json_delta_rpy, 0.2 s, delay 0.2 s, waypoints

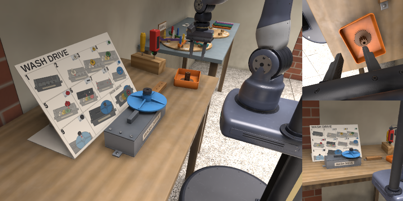R 349 -147 154, 0 0 -100, 100 0 0, 44. Base. Camera 154 855 493, 33 -79 -51, -91 -41 4

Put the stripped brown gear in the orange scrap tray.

{"arm": {"position": {"x": -10.7, "y": 4.9, "z": 19.0}, "rotation": {"roll": 0.0, "pitch": 0.2, "yaw": -0.3}}}
